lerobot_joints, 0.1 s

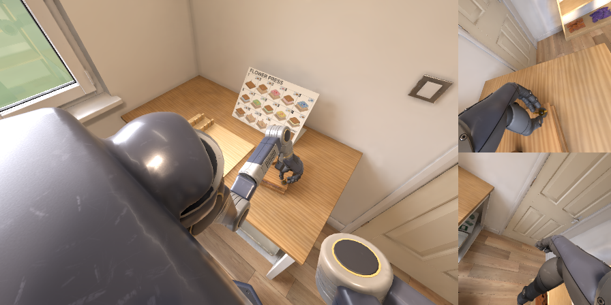R joints -46 68 81 127 -41 -98 -67, 421 -257 1134, 0 0 -100, 100 0 0, 96, tips 15 -12 123, 21 106 124, 4 106 125, -13 107 122, -28 104 102. L joints 21 27 3 68 24 -86 -69, 506 307 898, -13 12 -99, -69 70 17, 15, tips 16 -32 124, 24 -63 126, 7 -62 125, -10 -41 63, -21 -40 58. Torso joints 731. Base. Head 58 50. Camera 75 66 1587, 34 54 -77, 85 -53 0
{"right_j1.pos": -46.5, "right_j2.pos": 67.8, "right_j3.pos": 80.8, "right_j4.pos": 126.7, "right_j5.pos": -40.7, "right_j6.pos": -98.0, "right_j7.pos": -66.9, "right_grip.pos": 100, "right_thumb_x.pos": 14.9, "right_thumb_y.pos": -12.1, "right_thumb_z.pos": 123.1, "right_index_x.pos": 21.1, "right_index_y.pos": 105.7, "right_index_z.pos": 124.2, "right_middle_x.pos": 3.9, "right_middle_y.pos": 106.3, "right_middle_z.pos": 125.3, "right_ring_x.pos": -12.5, "right_ring_y.pos": 106.7, "right_ring_z.pos": 121.6, "right_little_x.pos": -28.2, "right_little_y.pos": 104.4, "right_little_z.pos": 102.2, "left_j1.pos": 21.0, "left_j2.pos": 27.1, "left_j3.pos": 3.2, "left_j4.pos": 68.4, "left_j5.pos": 24.1, "left_j6.pos": -85.9, "left_j7.pos": -69.1, "left_grip.pos": 16, "left_thumb_x.pos": 15.9, "left_thumb_y.pos": -32.2, "left_thumb_z.pos": 124.1, "left_index_x.pos": 23.6, "left_index_y.pos": -62.8, "left_index_z.pos": 125.9, "left_middle_x.pos": 6.5, "left_middle_y.pos": -61.7, "left_middle_z.pos": 124.7, "left_ring_x.pos": -10.2, "left_ring_y.pos": -41.0, "left_ring_z.pos": 63.1, "left_little_x.pos": -21.4, "left_little_y.pos": -39.5, "left_little_z.pos": 57.7, "t1.pos": 730.6, "forward.pos": 0.0, "left.pos": 0.0, "turn_left.pos": 0.0, "pan.pos": 57.9, "tilt.pos": 50.0}

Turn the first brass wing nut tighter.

{"right_j1.pos": -46.5, "right_j2.pos": 67.8, "right_j3.pos": 80.8, "right_j4.pos": 126.7, "right_j5.pos": -40.7, "right_j6.pos": -98.0, "right_j7.pos": -66.9, "right_grip.pos": 100, "right_thumb_x.pos": 14.9, "right_thumb_y.pos": -12.0, "right_thumb_z.pos": 123.1, "right_index_x.pos": 21.1, "right_index_y.pos": 105.6, "right_index_z.pos": 124.3, "right_middle_x.pos": 3.9, "right_middle_y.pos": 106.3, "right_middle_z.pos": 125.3, "right_ring_x.pos": -12.6, "right_ring_y.pos": 106.7, "right_ring_z.pos": 121.6, "right_little_x.pos": -28.2, "right_little_y.pos": 104.3, "right_little_z.pos": 102.2, "left_j1.pos": 16.5, "left_j2.pos": 22.2, "left_j3.pos": 5.2, "left_j4.pos": 77.0, "left_j5.pos": 14.4, "left_j6.pos": -79.8, "left_j7.pos": -40.9, "left_grip.pos": 17, "left_thumb_x.pos": 14.9, "left_thumb_y.pos": -31.2, "left_thumb_z.pos": 124.2, "left_index_x.pos": 23.6, "left_index_y.pos": -62.7, "left_index_z.pos": 125.9, "left_middle_x.pos": 6.5, "left_middle_y.pos": -61.3, "left_middle_z.pos": 124.6, "left_ring_x.pos": -10.3, "left_ring_y.pos": -41.1, "left_ring_z.pos": 64.2, "left_little_x.pos": -21.5, "left_little_y.pos": -39.1, "left_little_z.pos": 59.5, "t1.pos": 730.6, "forward.pos": 0.0, "left.pos": 0.0, "turn_left.pos": 0.0, "pan.pos": 57.9, "tilt.pos": 50.0}
